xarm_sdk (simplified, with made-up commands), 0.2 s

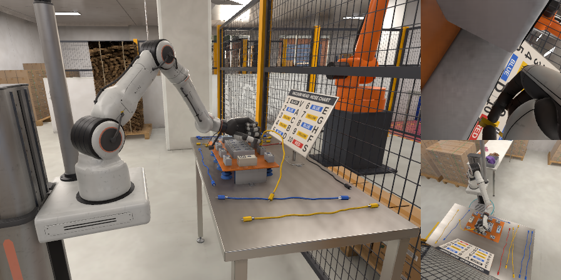R 747 254 1021, 64 -73 -24, 74 67 -6, 0, tips 25 51 155, 26 79 156, 9 64 88, -14 61 78, -32 60 71. Base. Camera 170 -780 1368, 28 92 -28, 96 -29 -1
arm.set_servo_cartesian([747.1, 254.4, 1021.2, -165.7, 75.5, 146.4])
arm.set_gripper_position(0)
arm.move_thumb(24.8, 50.9, 154.6)
arm.move_index(26.0, 78.8, 156.2)
arm.move_middle(9.2, 64.0, 88.1)
arm.move_ring(-14.4, 61.5, 78.3)
arm.move_little(-31.8, 60.0, 71.5)
base.move(0.0, 0.0, 0.0)

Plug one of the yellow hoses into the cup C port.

arm.set_servo_cartesian([743.1, 255.6, 1019.0, -165.5, 75.4, 146.6])
arm.move_thumb(26.8, 61.2, 149.6)
arm.move_index(27.6, 69.7, 151.2)
arm.move_middle(9.2, 64.0, 88.3)
arm.move_ring(-14.6, 61.9, 77.6)
arm.move_little(-31.0, 60.0, 71.9)
base.move(0.0, -0.1, 0.0)
